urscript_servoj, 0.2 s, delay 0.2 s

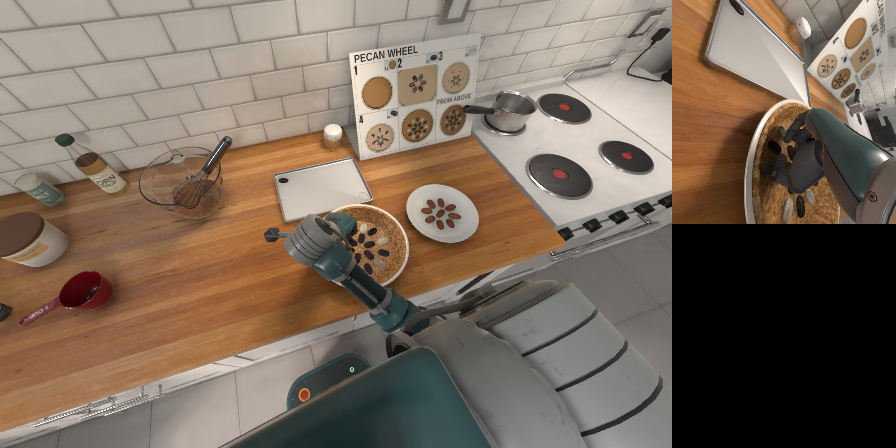R joints 0 12 -26 124 -30 -110 46, 392 -168 20, -15 -20 -97, 80 -60 0, 10, tips 18 29 106, 18 64 108, 7 44 67, -10 42 59, -22 41 54. Torso joints 819. Base. Head -24 58. Camera 114 -31 616, 48 -22 -85, -41 -91 0
servoj([0.0083, 0.2058, -0.4459, 2.1698, -0.5238, -1.9270, 0.7949])
rq_move(227)
set_thumb([0.018, 0.029, 0.106])
set_index([0.018, 0.064, 0.108])
set_middle([0.007, 0.044, 0.067])
set_ring([-0.010, 0.042, 0.059])
set_little([-0.022, 0.041, 0.054])
set_torso([0.819])
set_base([0.000, 0.000, 0.0000])
set_head([-0.4255, 1.0163])

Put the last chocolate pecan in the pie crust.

servoj([0.1051, 0.2426, -0.4432, 2.2136, -0.4058, -1.8378, 0.6442])
rq_move(224)
set_thumb([0.017, 0.028, 0.106])
set_index([0.017, 0.065, 0.108])
set_middle([0.006, 0.044, 0.073])
set_ring([-0.010, 0.041, 0.064])
set_little([-0.021, 0.039, 0.058])
